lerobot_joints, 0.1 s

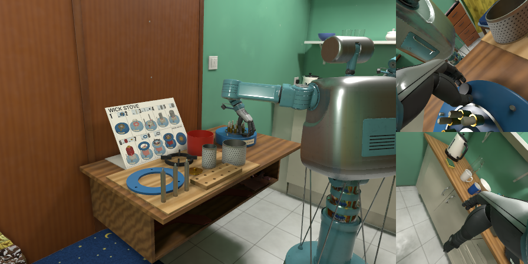R joints 72 99 -38 113 78 -84 44, 424 -521 283, 0 0 -100, 88 -48 0, 96, tips 15 -12 123, 21 106 124, 4 106 125. L joints 108 62 -113 91 125 -94 -123, 407 351 81, 0 1 -100, 84 55 1, 37, tips 15 -21 125, 21 -73 126, 4 -73 125. Torso joints 242. Base. Camera -1010 933 538, 94 -21 -29, -21 -98 2
{"right_j1.pos": 72.3, "right_j2.pos": 98.8, "right_j3.pos": -37.6, "right_j4.pos": 113.1, "right_j5.pos": 77.7, "right_j6.pos": -84.2, "right_j7.pos": 43.9, "right_grip.pos": 100, "right_thumb_x.pos": 15.0, "right_thumb_y.pos": -12.0, "right_thumb_z.pos": 123.1, "right_index_x.pos": 21.2, "right_index_y.pos": 105.6, "right_index_z.pos": 124.3, "right_middle_x.pos": 4.0, "right_middle_y.pos": 106.3, "right_middle_z.pos": 125.3, "left_j1.pos": 108.3, "left_j2.pos": 61.9, "left_j3.pos": -112.6, "left_j4.pos": 90.7, "left_j5.pos": 125.0, "left_j6.pos": -93.6, "left_j7.pos": -122.5, "left_grip.pos": 38, "left_thumb_x.pos": 15.0, "left_thumb_y.pos": -21.2, "left_thumb_z.pos": 124.5, "left_index_x.pos": 21.4, "left_index_y.pos": -72.8, "left_index_z.pos": 125.7, "left_middle_x.pos": 4.0, "left_middle_y.pos": -73.0, "left_middle_z.pos": 125.2, "t1.pos": 241.9, "forward.pos": 0.0, "left.pos": 0.0, "turn_left.pos": 0.0}

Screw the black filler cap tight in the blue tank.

{"right_j1.pos": 72.2, "right_j2.pos": 98.8, "right_j3.pos": -37.7, "right_j4.pos": 113.1, "right_j5.pos": 77.6, "right_j6.pos": -84.0, "right_j7.pos": 43.9, "right_grip.pos": 100, "right_thumb_x.pos": 15.0, "right_thumb_y.pos": -12.0, "right_thumb_z.pos": 123.1, "right_index_x.pos": 21.2, "right_index_y.pos": 105.6, "right_index_z.pos": 124.3, "right_middle_x.pos": 4.0, "right_middle_y.pos": 106.3, "right_middle_z.pos": 125.3, "left_j1.pos": 108.4, "left_j2.pos": 69.5, "left_j3.pos": -112.4, "left_j4.pos": 93.9, "left_j5.pos": 128.9, "left_j6.pos": -82.4, "left_j7.pos": -105.2, "left_grip.pos": 33, "left_thumb_x.pos": 15.0, "left_thumb_y.pos": -25.2, "left_thumb_z.pos": 124.5, "left_index_x.pos": 21.4, "left_index_y.pos": -67.8, "left_index_z.pos": 125.7, "left_middle_x.pos": 4.0, "left_middle_y.pos": -70.0, "left_middle_z.pos": 125.2, "t1.pos": 242.7, "forward.pos": 0.1, "left.pos": -0.2, "turn_left.pos": 0.0}
